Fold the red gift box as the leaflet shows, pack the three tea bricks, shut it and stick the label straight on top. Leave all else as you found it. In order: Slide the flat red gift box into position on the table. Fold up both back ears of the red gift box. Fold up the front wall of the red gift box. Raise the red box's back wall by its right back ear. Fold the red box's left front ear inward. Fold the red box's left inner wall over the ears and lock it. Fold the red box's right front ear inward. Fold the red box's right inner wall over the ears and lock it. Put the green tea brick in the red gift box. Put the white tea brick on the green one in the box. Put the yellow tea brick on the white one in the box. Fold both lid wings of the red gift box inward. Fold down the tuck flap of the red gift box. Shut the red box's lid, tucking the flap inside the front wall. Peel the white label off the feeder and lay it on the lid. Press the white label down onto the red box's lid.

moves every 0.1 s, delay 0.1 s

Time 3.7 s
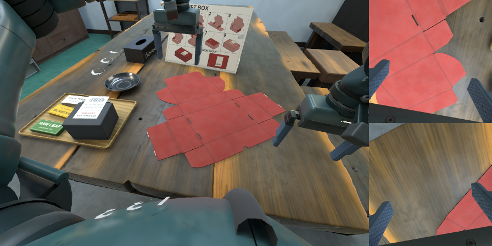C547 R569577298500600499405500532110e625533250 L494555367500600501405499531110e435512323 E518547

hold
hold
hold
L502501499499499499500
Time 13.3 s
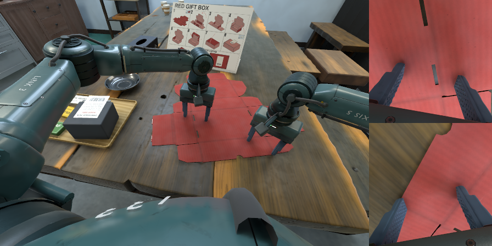C547 R562606319501600500425500566070e615546267 L511605355500600500405500530071e441540329 E518547

hold
hold
hold
R499492501500500500500 L500495501
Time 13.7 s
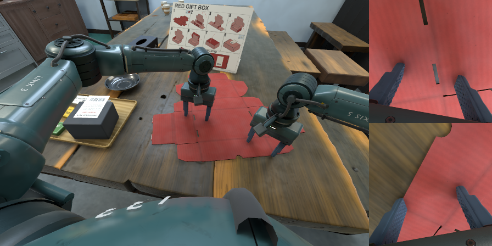C547 R562606319501600500426500567070e615546267 L511605355500600500405500532071e442540329 E518547

R501480506501498500500 L499486499
R507478526504491500500 L496481488501496499500
R512487544506484500500 L493483476501492498500
R513495554507480500500 L490492468500489498500
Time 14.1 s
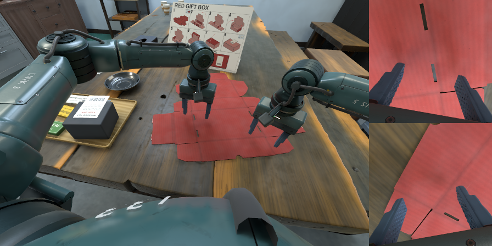C547 R564599329500600505418497557070e613543269 L509599350502600501404501526071e437537329 E518547

R514497557508479500500 L488497463499487498500
R515498557508479499500 L487498460499487497500e477495495
R514498556508479499500 L488498461499487497500e479497495
R514498557509479500500 L488499461499486497500e482500495
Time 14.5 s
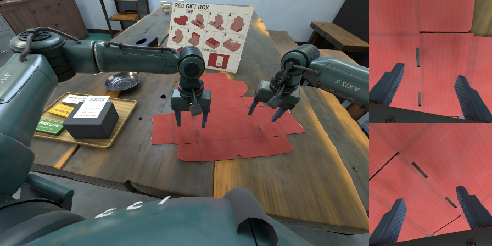C547 R570599352497599515405493529070e604543277 L505598334506600501400506507071e427536327 E518547

R513500556509480500500 L488502462499487498500e482500495
R511507547507483499500 L491507470499490498500
R509511536506486499500 L493512480499493499500
R505508520 L497509490
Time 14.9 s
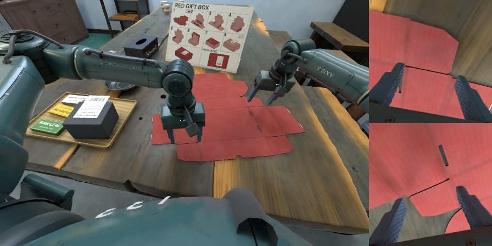C547 R575600372492597523400491503070e591545285 L501600321509600502401509492071e422537325 E518547

hold
hold
hold
R501507501 L501506501
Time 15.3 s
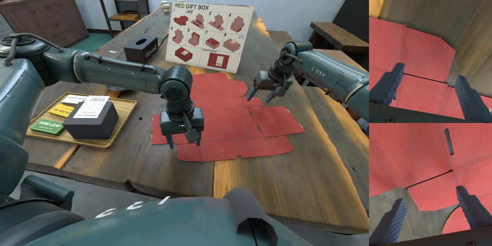C547 R575601374492597524400491502070e589546286 L500601320509600501401509491071e422538325 E518547

R501512501 L503511502
R501512500500499500500 L502511502
R500507499 L501507501
R500503494500502500500 L500503504500502500500
